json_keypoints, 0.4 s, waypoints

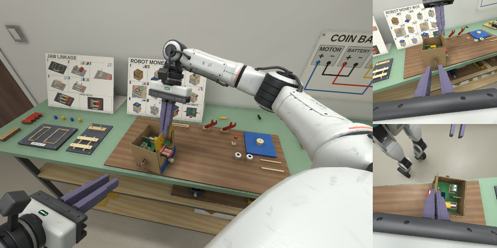R 508 -254 169, -19 38 -91, 88 47 0, 3. L 447 -41 160, 43 -78 -46, -88 -48 0, 20. Base. Head -39 40. Camera 136 -53 558, 60 -48 -64, -63 -78 0
{"right": {"points": [531.0, -298.6, 278.0, 497.5, -259.0, 169.1, 518.1, -248.2, 169.2]}, "left": {"points": [395.9, 52.2, 215.5, 429.6, -50.6, 159.9, 464.6, -31.4, 159.9]}, "base": [0.0, 0.0, 0.000], "head": [-0.676, 0.700]}

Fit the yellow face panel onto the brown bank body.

{"right": {"points": [531.6, -297.7, 252.7, 499.3, -257.6, 143.8, 517.3, -248.1, 143.9]}, "left": {"points": [396.0, 52.3, 215.4, 429.6, -50.6, 159.8, 464.7, -31.4, 159.9]}}
